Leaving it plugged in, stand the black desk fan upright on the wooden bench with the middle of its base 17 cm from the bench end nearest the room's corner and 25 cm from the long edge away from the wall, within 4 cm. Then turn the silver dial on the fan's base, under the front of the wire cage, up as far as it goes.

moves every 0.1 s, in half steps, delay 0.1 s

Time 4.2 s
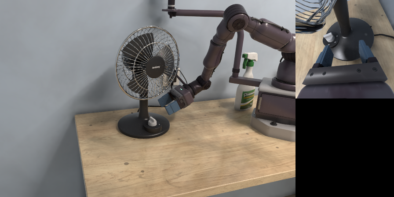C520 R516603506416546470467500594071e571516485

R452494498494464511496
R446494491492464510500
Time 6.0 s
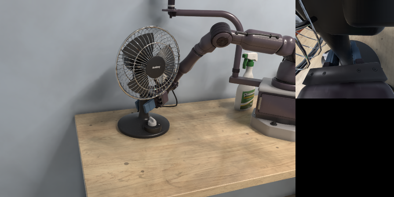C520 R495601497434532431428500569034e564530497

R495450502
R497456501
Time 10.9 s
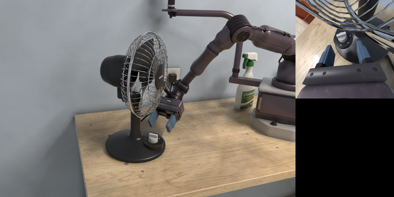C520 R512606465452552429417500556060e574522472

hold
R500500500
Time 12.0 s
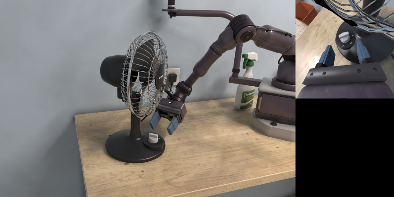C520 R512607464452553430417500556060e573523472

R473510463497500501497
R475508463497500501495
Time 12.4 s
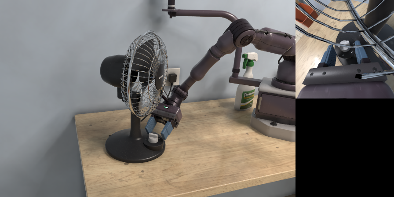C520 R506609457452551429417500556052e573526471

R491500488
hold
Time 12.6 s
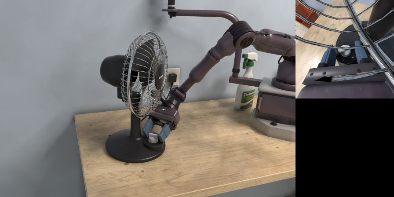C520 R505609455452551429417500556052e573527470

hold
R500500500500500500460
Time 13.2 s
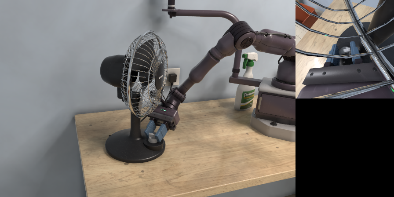C520 R505609454452551429417500556031e573527470

R499500504500516500500
R499500504498530499500
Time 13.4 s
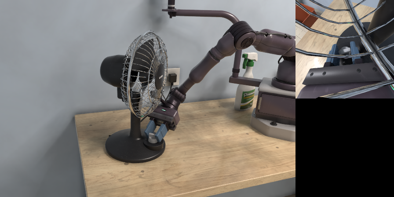C520 R505609454449551431420499559031e574526469

R497500503498538499500
R497500503498540499500
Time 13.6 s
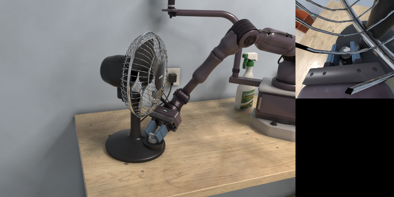C520 R505609454439551439429499570031e575524467

R496500505499538497500
R496500505499538497500e522492469
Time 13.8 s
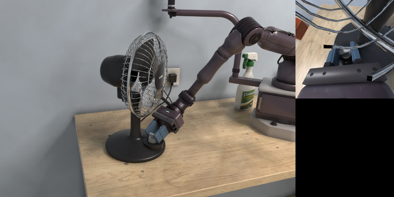C520 R504609455431550448439499579031e578523465

R498500506499538497500
R498500506499538497500
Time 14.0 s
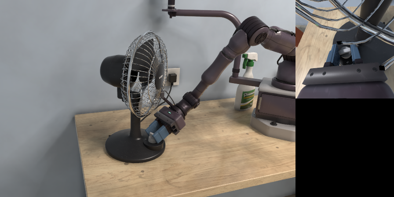C520 R504609455424550458451499587031e581522461

R498500506498538499500
R498500506498538499500
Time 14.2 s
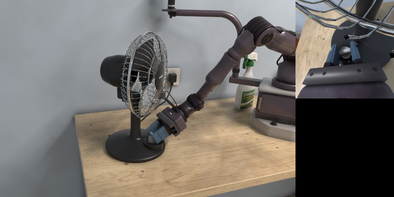C520 R504609455420550466460499592031e582522459

R498500506498538499500
R498500506498538499500
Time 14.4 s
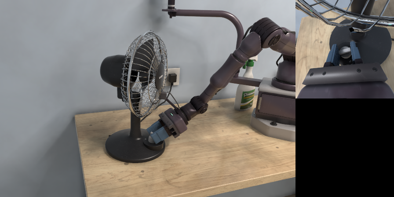C520 R504609456416550478474499596031e585523455

R496500505499538497500
R498500506499538497500
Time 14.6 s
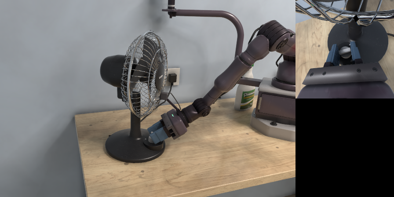C520 R504609456414551493491499600031e591525448

R497500508497538497500
R497500508497538497500
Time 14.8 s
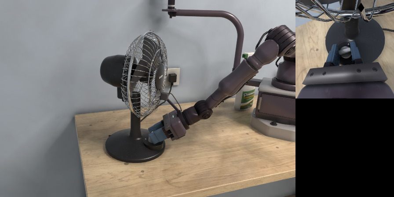C520 R504609456414552505506499600031e596529444

R497500508498538495500
R495502507498538495500
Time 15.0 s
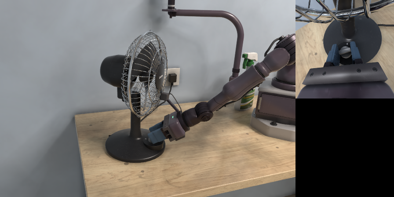C520 R504609457417553517520499598031e602536438

R495500507497538497500e561626471
R496500505497536497500e538614494
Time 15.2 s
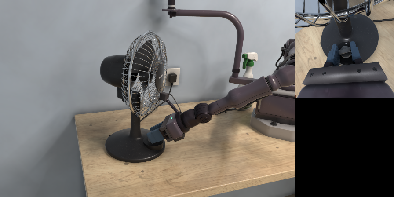C520 R504609457421555528533499594031e610550434

R497500503499536497500e512586508
R497500503498538499500
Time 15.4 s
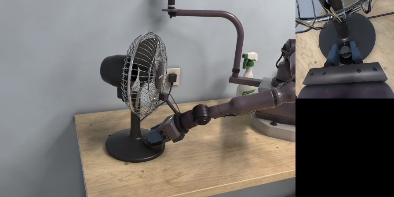C520 R504609458427556538546500589031e612559435

R496500505496538499500
R496500505497536497500
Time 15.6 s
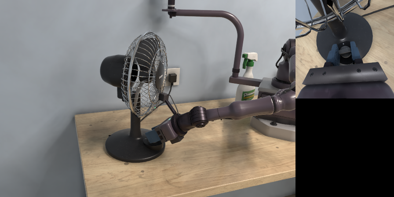C520 R505609458433557548558500581031e610564437

R498502506497536497500
R498502506496536499500
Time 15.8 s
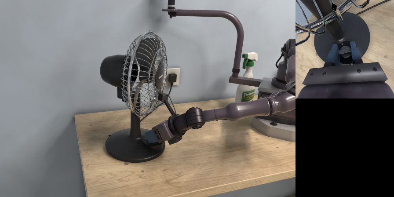C520 R505609458441559556568500573031e606565439

R498502506497538497500
R498502506497538497500
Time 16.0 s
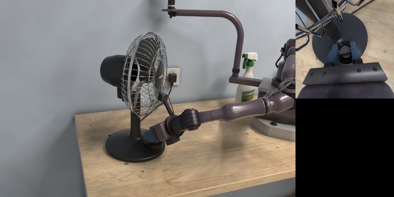C520 R505609458450560563578500562031e602565441

R498502506497536497500
R500502506495536496500
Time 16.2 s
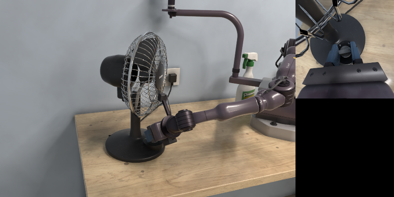C520 R505609458459561568586500552031e596564445

R499502508496532499500
R500502506497526501500
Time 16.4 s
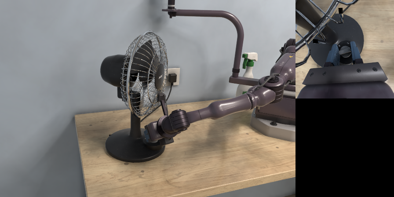C520 R505609458466562570590499544032e593563447

R500502506
hold
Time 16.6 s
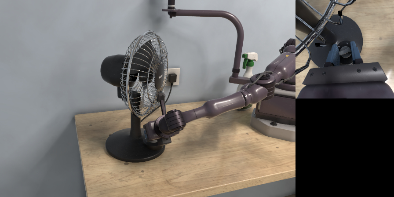C520 R505609459471563572593499538032e587562452

hold
R501502504499504502500
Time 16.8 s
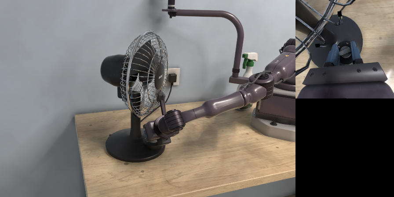C520 R505609459471563572593499538031e587562452

hold
hold
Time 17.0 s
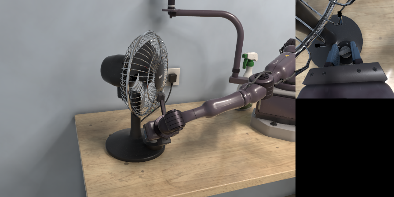C520 R505609459471563572593499538031e587562452

R501502504499504502521
hold
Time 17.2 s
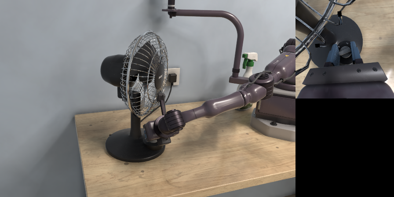C520 R505609459471563572593500537031e587562452

hold
hold
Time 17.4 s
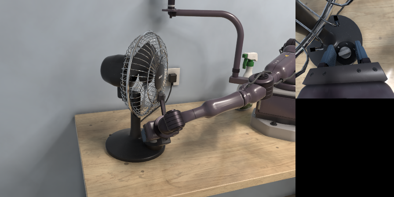C520 R505610459472563572593500536052e587562452

R501496496500498500509
R507492481498490499500
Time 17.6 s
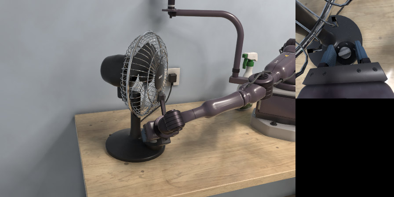C520 R505610459472563572593500536061e587562452

R517486466496480499510
R531476454496472499500
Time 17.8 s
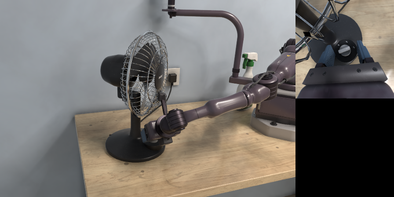C520 R506609456468564570591500541071e589562450

R542466449497470497508e588488438
R549458447499470497500
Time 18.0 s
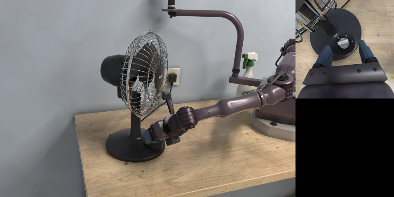C520 R510606451461565565586500551079e597560443

R549458452498474499506
R544464459498476499500
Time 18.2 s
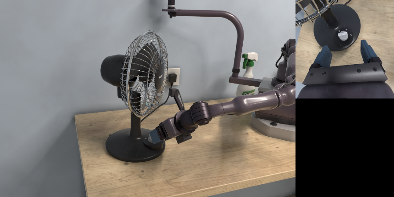C520 R517600444454566559579500562085e612557435

R532472469499482497500
R519488483
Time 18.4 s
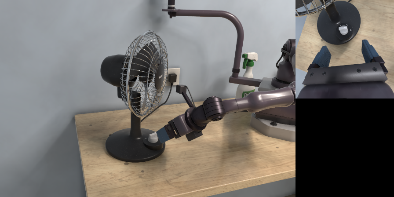C520 R521597441450567555574500568085e618555432

R506498496
R499500502500500500500
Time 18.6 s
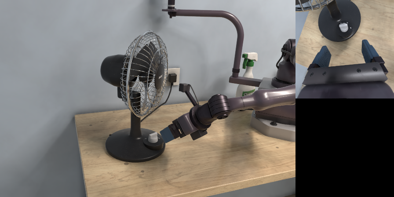C520 R521596440450567555573500568085e618554432

hold
R500500500
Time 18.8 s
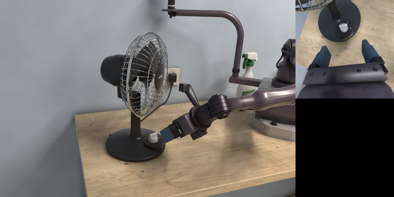C520 R521596440449567554573500568085e618554432

hold
hold
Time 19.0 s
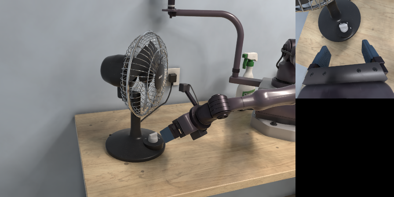C520 R521596440449567554573500568085e618554432

hold
hold
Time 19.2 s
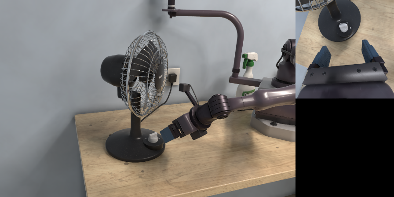C520 R521596440449567554573500568085e618554432

hold
hold
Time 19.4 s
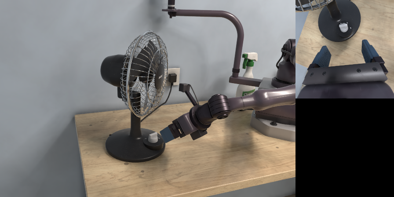C520 R521596440449567554573500568085e618554432

hold
hold
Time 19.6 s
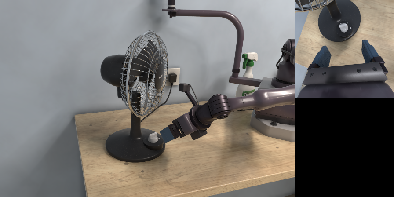C520 R521596440449567554573500568085e618554432

hold
hold
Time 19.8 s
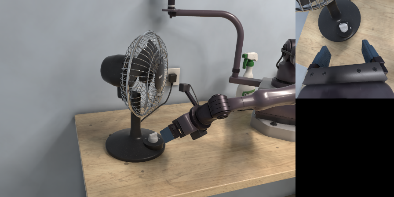C520 R521596440449567554573500568085e618554432

hold
hold
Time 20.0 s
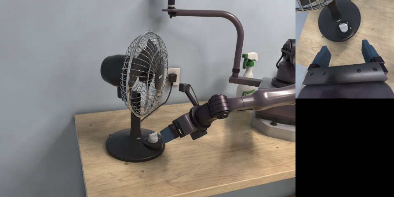C520 R521596440449567554573500568085e618554432

hold
hold
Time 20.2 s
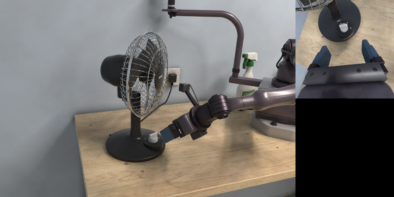C520 R521596440449567554573500568085e618554432

hold
hold
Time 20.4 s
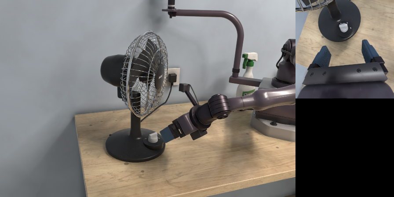C520 R521596440449567554573500568085e618554432

hold
hold
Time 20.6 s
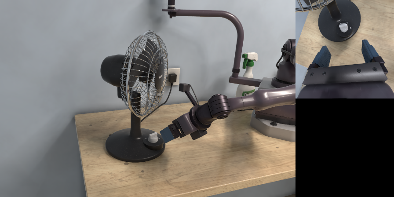C520 R521596440449567554573500568085e618554432

done
